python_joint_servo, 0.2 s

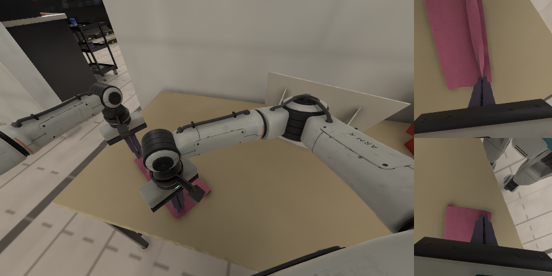R joints 80 12 -91 107 79 -90 68, 346 12 35, 0 0 -100, -45 89 0, 2. L joints 79 19 -82 60 80 -87 68, 589 137 36, 2 -3 -100, -45 89 -4, 3. Torso joints 381. Base. Head -15 45. Camera 149 -21 503, 69 -19 -70, -26 -96 0
right.servo_j([1.394, 0.217, -1.597, 1.873, 1.386, -1.562, 1.189])
right.gripper.move(0.002)
left.servo_j([1.386, 0.336, -1.428, 1.056, 1.392, -1.522, 1.179])
left.gripper.move(0.003)
torso.move(0.381)
base.move(0.000, 0.000, 0.000)
head.move(-0.268, 0.778)

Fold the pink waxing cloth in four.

right.servo_j([1.376, 0.200, -1.612, 1.858, 1.364, -1.550, 1.194])
right.gripper.move(0.039)
left.servo_j([1.377, 0.318, -1.443, 1.027, 1.380, -1.534, 1.172])
left.gripper.move(0.040)
